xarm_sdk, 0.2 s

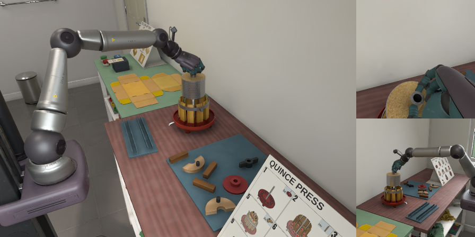R 695 254 275, 27 32 -91, 77 -64 0, 11, tips 17 28 108, 17 63 109, 6 45 63, -10 43 56, -22 42 51. Base. Camera 222 -763 736, 30 79 -53, 92 -38 -5
arm.set_servo_cartesian([694.8, 254.5, 274.5, 179.9, -24.9, 50.2])
arm.set_gripper_position(96)
arm.move_thumb(16.7, 28.0, 108.3)
arm.move_index(17.5, 62.9, 109.4)
arm.move_middle(6.0, 45.0, 63.0)
arm.move_ring(-10.1, 43.0, 55.9)
arm.move_little(-22.0, 41.8, 50.7)
base.move(0.0, 0.0, 0.0)

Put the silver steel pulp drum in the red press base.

arm.set_servo_cartesian([693.2, 254.8, 234.5, 180.0, -24.9, 50.1])
arm.set_gripper_position(0)
arm.move_thumb(19.2, 48.1, 95.7)
arm.move_index(22.5, 42.8, 94.5)
arm.move_middle(6.0, 44.5, 63.3)
arm.move_ring(-10.2, 43.2, 55.8)
arm.move_little(-21.7, 41.7, 50.6)
base.move(0.0, -0.1, 0.0)
